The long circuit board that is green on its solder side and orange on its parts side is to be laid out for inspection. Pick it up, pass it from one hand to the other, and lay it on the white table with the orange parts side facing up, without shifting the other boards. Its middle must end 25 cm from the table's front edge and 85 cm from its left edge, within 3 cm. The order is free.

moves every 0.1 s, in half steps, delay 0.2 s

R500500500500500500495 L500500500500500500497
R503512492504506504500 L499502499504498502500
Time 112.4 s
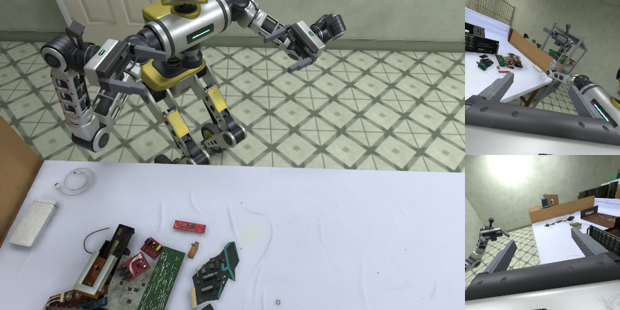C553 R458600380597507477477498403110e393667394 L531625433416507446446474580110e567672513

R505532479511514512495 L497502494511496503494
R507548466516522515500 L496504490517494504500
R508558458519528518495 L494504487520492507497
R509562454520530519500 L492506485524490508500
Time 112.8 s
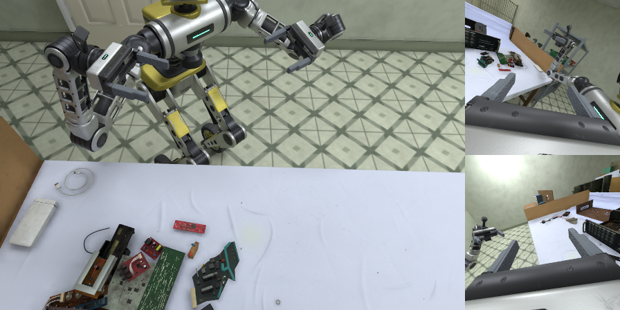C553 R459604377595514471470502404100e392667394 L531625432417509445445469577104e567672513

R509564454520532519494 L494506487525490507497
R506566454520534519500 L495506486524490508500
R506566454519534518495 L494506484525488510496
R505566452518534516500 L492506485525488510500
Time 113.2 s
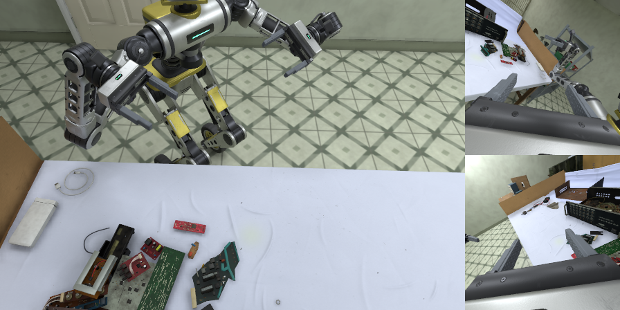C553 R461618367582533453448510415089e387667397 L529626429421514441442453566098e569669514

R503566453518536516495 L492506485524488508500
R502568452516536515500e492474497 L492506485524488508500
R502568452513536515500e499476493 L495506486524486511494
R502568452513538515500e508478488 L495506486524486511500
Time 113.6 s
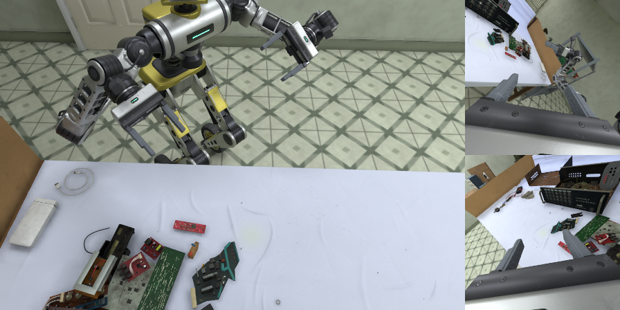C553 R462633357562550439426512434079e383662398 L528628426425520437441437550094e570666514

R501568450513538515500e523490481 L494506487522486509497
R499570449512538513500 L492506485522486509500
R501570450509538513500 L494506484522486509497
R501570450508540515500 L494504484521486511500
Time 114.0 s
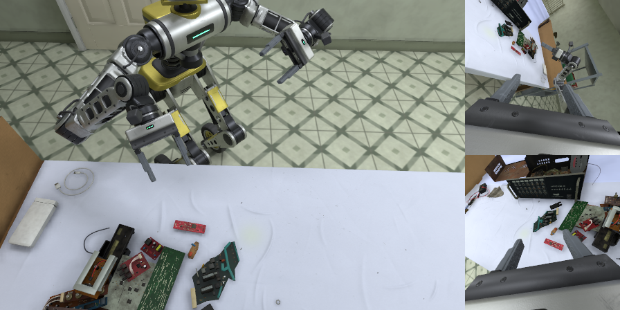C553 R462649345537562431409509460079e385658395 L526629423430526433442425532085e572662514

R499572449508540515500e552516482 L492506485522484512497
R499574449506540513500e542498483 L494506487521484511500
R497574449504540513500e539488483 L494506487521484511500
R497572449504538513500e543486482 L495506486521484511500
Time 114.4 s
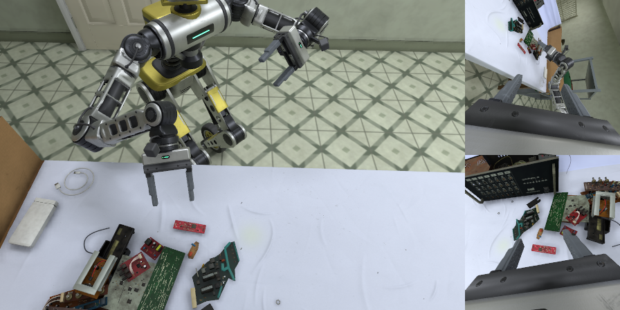C553 R462665334508569428401500490079e396662391 L525631419436532431446416511079e572658513

R497570449502536511500e546484482 L492506485519484512500
R498558459501530510500e546486485 L494506487519484512500
R499542469501522507500e537490490 L494506487518484511500
R499528482501514504500e524492494 L495504488515484511500
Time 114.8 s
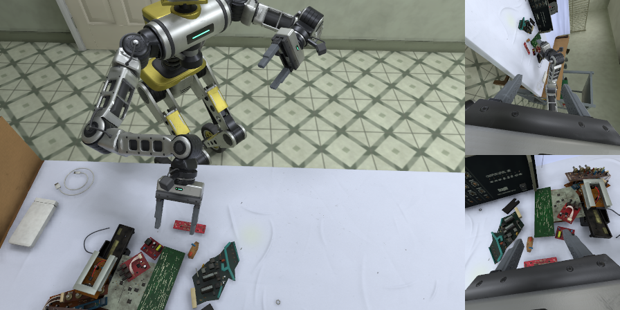C553 R461680323480570431402490519079e406659387 L523632416441537428454411492079e573655511

R499514490500506503500e510492496 L496504490512488508500
R502506496499502501500e501494499 L497500494507492505500
hold
R500500500
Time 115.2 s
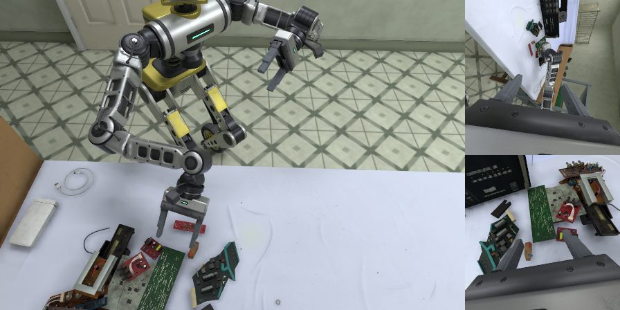C553 R461685319471569434405487528079e412657385 L522633414446541427462410478079e573652510

hold
hold
R497508494501500499500
R494520481e499494499
R488530473e500492497
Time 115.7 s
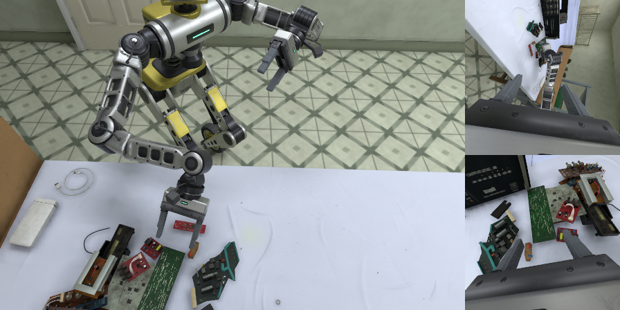C553 R461685319471569434405487528079e412657385 L522633413447541426463410477079e573651509

R486532470499502499500
R487532471
R490530474
R491522478 L500500500501500501500
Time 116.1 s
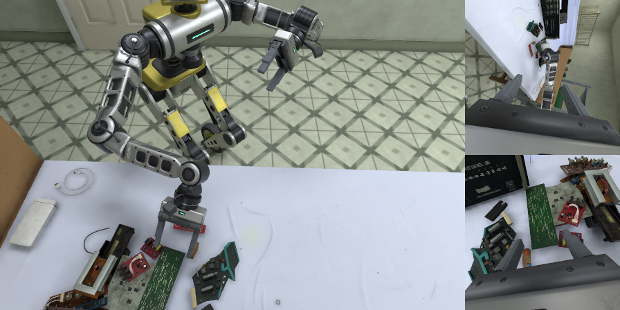C553 R459691313471569434405488529079e412656385 L522633414447541426463410477079e573651509

R492516483
R495510488 L500500500500500500500
hold
R500502500
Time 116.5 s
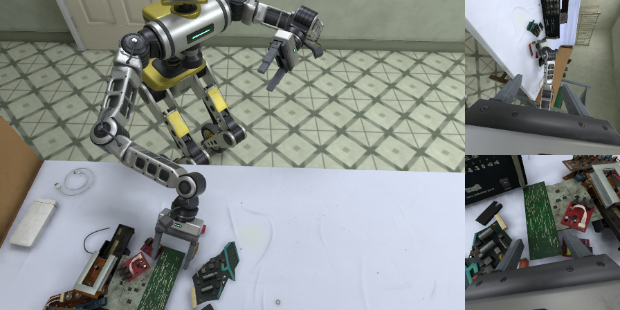C553 R457696308471569434405488529079e413658385 L522633413446541426463410477079e573651509

R501500501500500500460
R500500500500500500460
R500500500500500500460
R500500500500500500490
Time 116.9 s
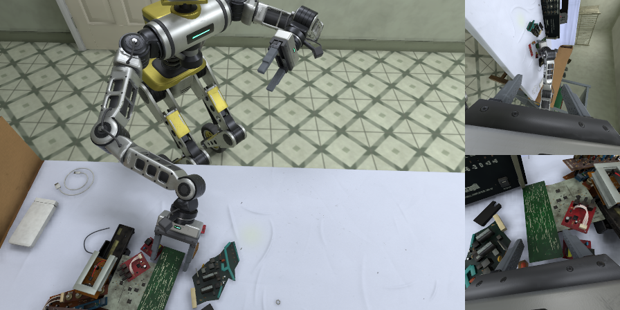C553 R456697308471569434405488529079e413658385 L522633413446541426463410477079e573651509

R500500500500500500490
R500500500500500500490
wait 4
R504494510501500499500 L499500499504498502500
R508486520504500499500 L497500497506494503500
R510484529504500499500 L497500497507492505500
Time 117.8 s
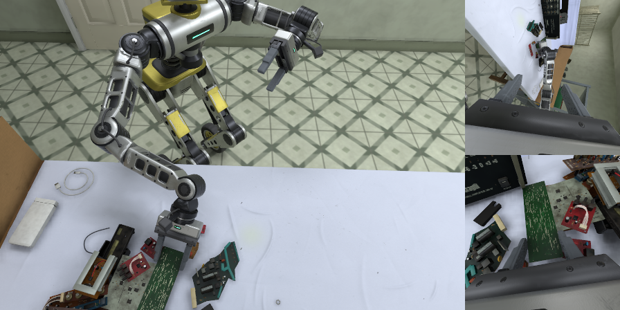C553 R456697308471570434405488529061e413658385 L522633413447541426463410476079e573651509

R514486539506500497500 L499500496508492506500
R516480545504500496500 L497500494508492506500
R519470548503500494500 L496502493508490506500
R526456549502502485500 L495502494510488508500
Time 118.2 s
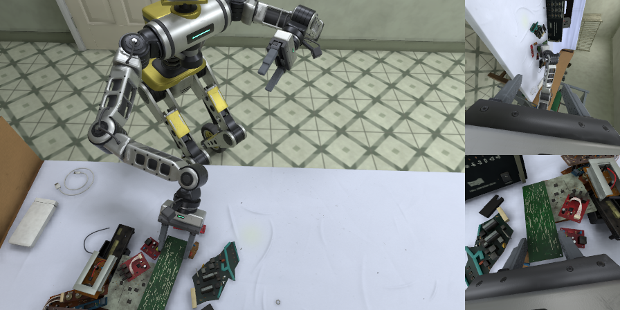C553 R459694314473572436405488528061e412657385 L522633413449543426467410470079e573650508

R530444548502502476500 L495500494510490508500
R536442548503500470500 L497500494510490508500
R540446550502500466500 L497502494510488508500
R540450550503500465500 L496502493510488508500
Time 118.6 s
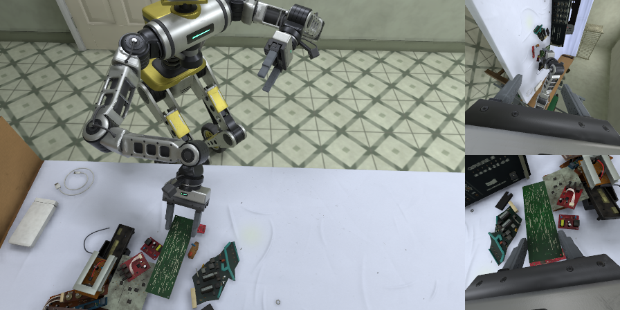C553 R465683326483577438404501528061e409655385 L521633411453546425476411461079e573648507

R540454547506500465500 L495502491508488506500
R542460546507500464500 L495502491508488506500
R540464544507502464500 L496502493510488508500
R540466544509502465500 L496502493510488508500
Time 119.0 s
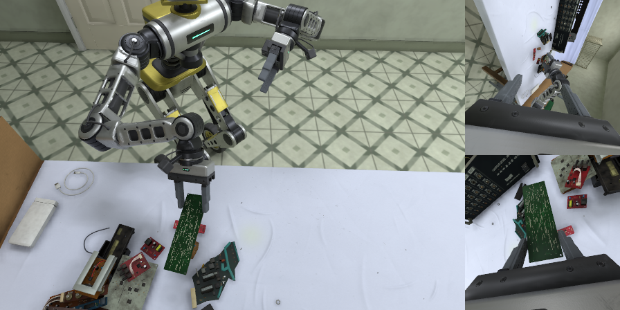C553 R474673337504580441408526529061e407654385 L520634409457549424485413453079e572646505

R542468546509500465500 L496502490507488507500
R539470546511500465500 L496504490507488507500
R539472546513500467500 L496504490510488508500
R539474546513500467500e499502501 L493504490510488508500
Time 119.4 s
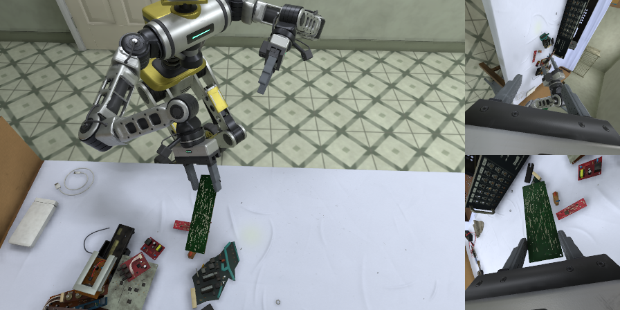C553 R483665348526580446419548532061e406655386 L519634407461551423495416446079e572644503

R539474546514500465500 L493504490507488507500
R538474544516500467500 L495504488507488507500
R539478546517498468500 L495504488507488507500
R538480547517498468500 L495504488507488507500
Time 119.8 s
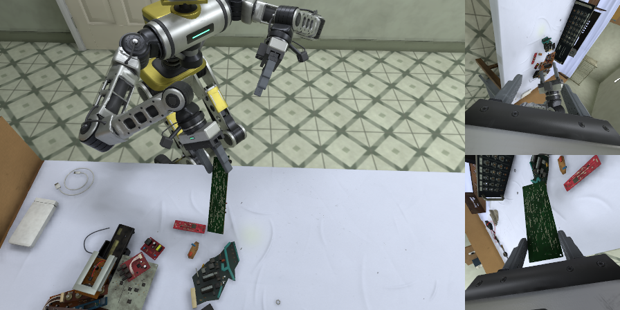C553 R492659358546576455434564539061e406656386 L518635405465554423505419441079e570642500

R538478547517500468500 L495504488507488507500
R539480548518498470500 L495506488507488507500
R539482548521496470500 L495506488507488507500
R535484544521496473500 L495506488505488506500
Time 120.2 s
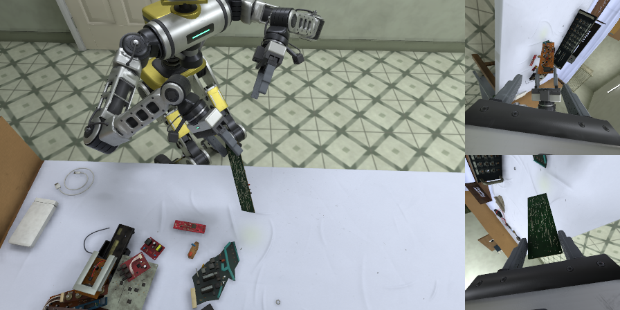C553 R500654368564568465450572548061e407660387 L517636402469556423516423438079e569641497

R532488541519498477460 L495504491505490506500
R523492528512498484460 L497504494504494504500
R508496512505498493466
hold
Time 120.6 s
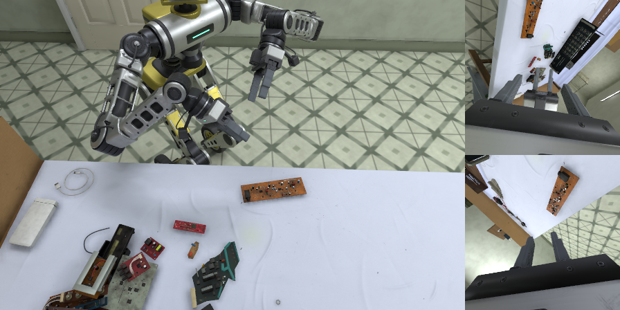C553 R508651378577559476463573558019e409664388 L516637400472558423524427436079e567640494

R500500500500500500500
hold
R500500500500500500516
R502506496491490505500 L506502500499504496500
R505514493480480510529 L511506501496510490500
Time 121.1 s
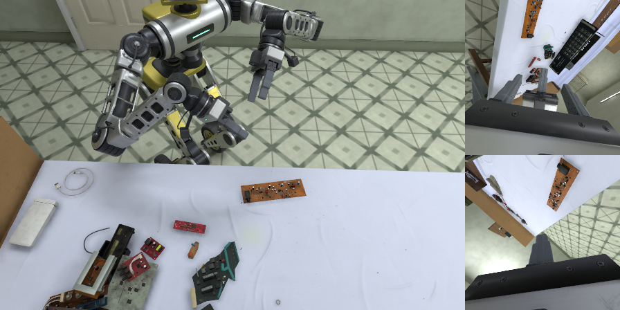C553 R508651379578558477464573559000e410665388 L516637400472558423525427436079e567640494

R508518490471472513500 L520510501494516484500
R510520488465464515516 L523512501492520480500
R509524486463462515500 L524514502491522478500
R509526486464462514516 L525514501491522478500
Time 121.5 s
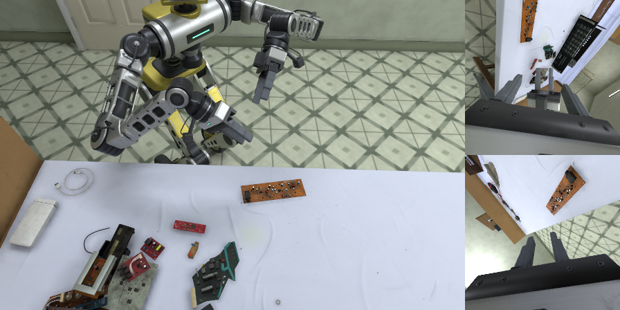C553 R509654377577560480449577538046e409665388 L519639400471558424512424437079e568641496

R509526486464462514500 L525514501490522480500
R510526488464460514515 L525514501488522478500
R510526488465460513500 L525514501490522477500
R510526488465460513500 L525514501491522478500
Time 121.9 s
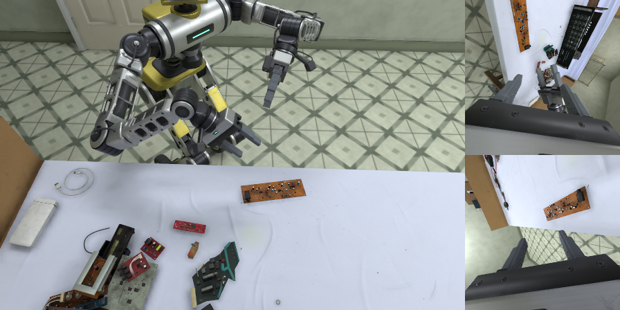C553 R511659374576564485436577504064e410664388 L523642400468558425491419441079e570643499

R509526486464458511500 L525514501490522480500
R509528489466458510500 L527514503488524478500
R509530486466458510500 L527514503488522478500
R509530486466458510500 L525514501488522478500
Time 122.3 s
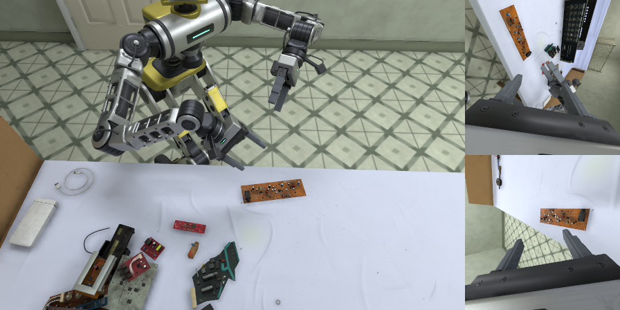C553 R514666371573568491435564459079e411663387 L530645401464558426465419453079e571646502

R509530486467458508500 L523514501488522478500
R510530488467456506500 L525514501488522478500
R510532488467456506500 L527514503488522478500
R508532488467456506500 L527514503488522478500
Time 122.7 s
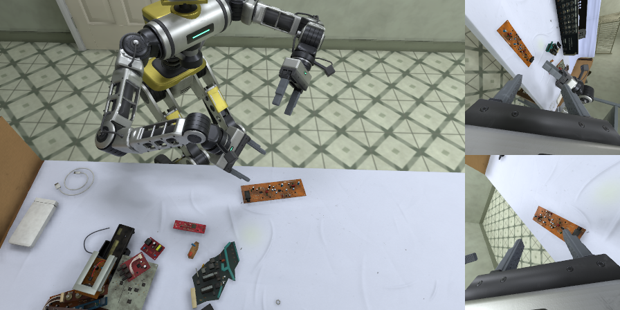C553 R516673368570571497451545425079e414663387 L535648401462557428445423468079e571648504

R508534488467454506500 L525514501487522480500
R509534486469454504500 L525514501487522480500
R509534486470456503500 L524514502488522481500
R509532489472460502500 L523512501488520481500
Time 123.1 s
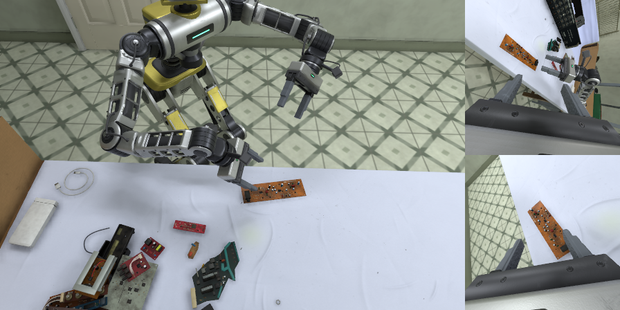C553 R518680365567574503480522405079e417664387 L541652402459557429429431486079e572650506

R508526490477466502500 L518512499491516484500
R505520493483476502500 L514510501492514488500
R502512496490486501500 L508504500495508494500
R500506497494492500500 L503502500497502497500
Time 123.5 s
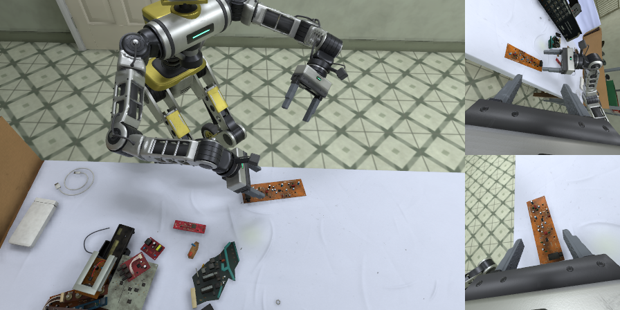C553 R520686363565576508506505400079e421665387 L546654402456557430420440500079e572652506

L500500500
hold
hold
R513512502
R524526505
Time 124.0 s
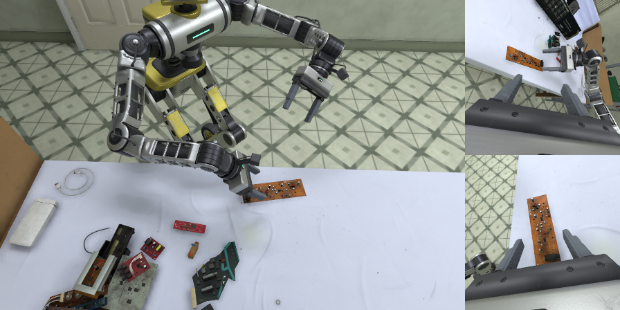C553 R520688363564577508513500401079e422665387 L547655402456557431418442505079e572653506

R531532507
R529534506
R528532504
R524526502500500500500
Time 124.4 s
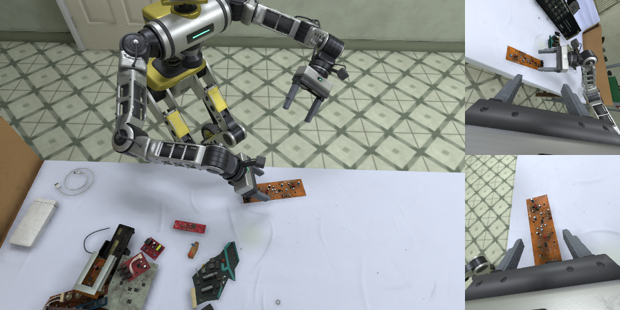C553 R524692363564577508513500401079e425666388 L547655402456557431418442505079e572653506

R518520502
R513516502
R507508502
R503502500
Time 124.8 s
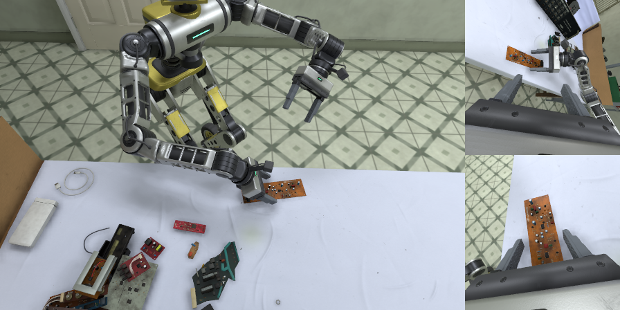C553 R530698364564577509513500401079e430669389 L547655402456557431418442505079e572653506

hold
R500500500500500500460
R500500500500500500460
R500500500500500500460
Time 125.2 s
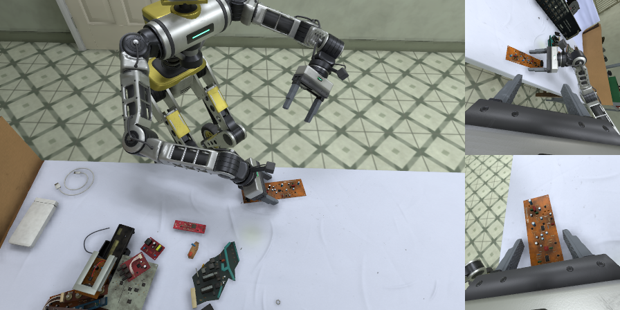C553 R531699364564577508513500401079e431669389 L547655402456557431418442505079e572653506

R500500500500500500490
R500500500500500500490
R500500500501500501490
hold
R500502500500500500500
hold
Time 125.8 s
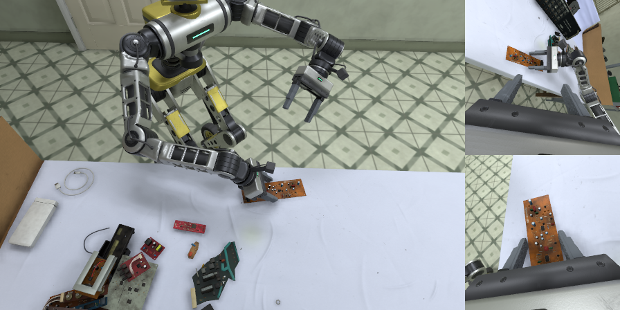C553 R531699364563577509513500401061e431669389 L547655402456557431418442505079e572653506

hold
hold
R497486500 L501498501497506494500
R497470500500496500500 L503498503492514488500
R494456500500490500500 L501496501488518484500
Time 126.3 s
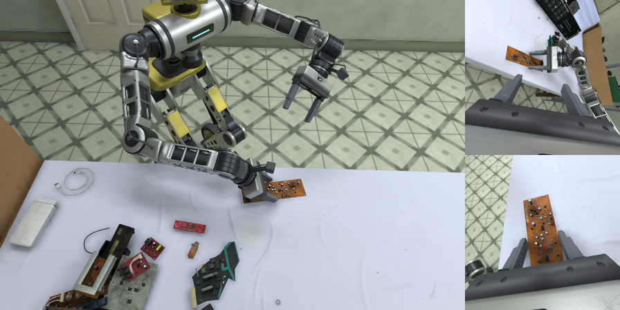C553 R531699364563577509513500401061e431669389 L547655402456557431418443506079e572653506

R490452501500484503500 L499500501487520482500
R486450502500478503500 L497502500487520482500
R481454503500474503500 L496506496487520482500
R479460503500470503500 L492508491485522481500
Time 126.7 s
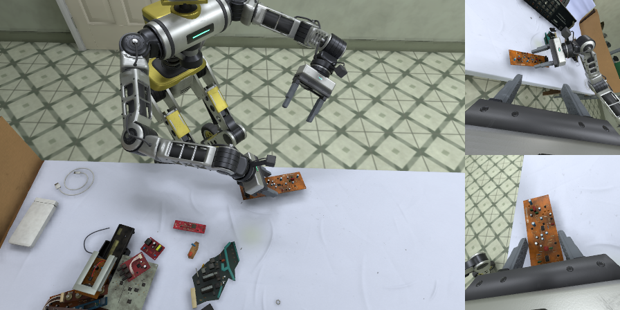C553 R529690364561578514522500403061e432665388 L547654403453556432414455522079e571653506

R476462503499466501500 L491510490485522481500
R476464503499464501500 L486512488485520481500
R476466503500464500500 L482516484485520481500
R476472503501466499500 L480520478484520482500
